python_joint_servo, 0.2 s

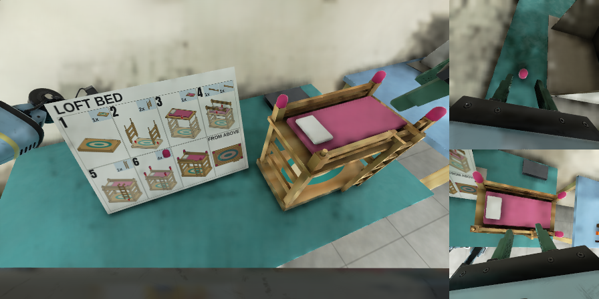R joints 155 65 -89 131 -84 95 25, 429 -279 347, 47 -3 -88, 57 -75 34, 46. L joints 92 52 -70 64 -59 62 -75, 630 327 49, 24 -69 -69, -94 -34 0, 47. Torso joints 372. Base. Head 0 53. Camera 201 0 506, 60 0 -80, 0 -100 0
right.servo_j([2.698, 1.134, -1.558, 2.286, -1.467, 1.656, 0.428])
right.gripper.move(0.046)
left.servo_j([1.608, 0.906, -1.222, 1.121, -1.022, 1.083, -1.306])
left.gripper.move(0.047)
torso.move(0.372)
base.move(0.000, 0.000, 0.000)
head.move(0.001, 0.924)

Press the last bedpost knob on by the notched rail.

left.servo_j([1.608, 0.904, -1.223, 1.122, -1.024, 1.080, -1.304])
head.move(0.003, 0.924)
